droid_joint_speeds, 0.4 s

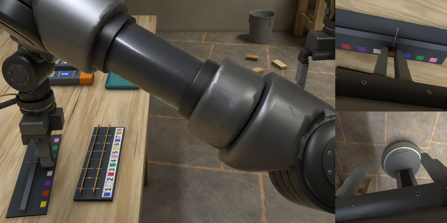R joints 141 -13 -130 97 -30 43 -154, 455 45 1004, 0 0 -100, 0 -100 0, 110. L joints -38 124 2 86 -51 29 16, 440 642 884, 0 0 -100, 100 -6 0, 14. Torso joints 637. Camera -256 475 1397, 85 -11 -51, -12 -99 0

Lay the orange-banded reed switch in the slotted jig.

[0.00, 0.00, 0.00, 0.00, 0.00, 0.00, 0.00, 0.00, -0.01, 0.00, 0.00, -0.01, 0.00, 0.00, 0.00, 1.00, 0.000]
